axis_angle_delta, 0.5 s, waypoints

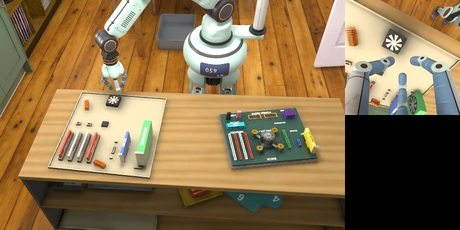R 360 -438 112, 1 1 -100, 12 99 1, 36, tips 0 -26 146, 23 13 146, -22 13 147. Base. Camera 1472 -49 1176, -67 -9 -74, -9 100 -4

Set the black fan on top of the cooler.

position: -1.0 -2.9 -5.7; rotation: -0.36 0.14 -0.92 0.9; gripper: 3.7; thumb: 0.0 0.0 0.0; index: 0.0 0.0 0.0; middle: 0.0 0.1 0.0
base: 0.0 0.0 0.0
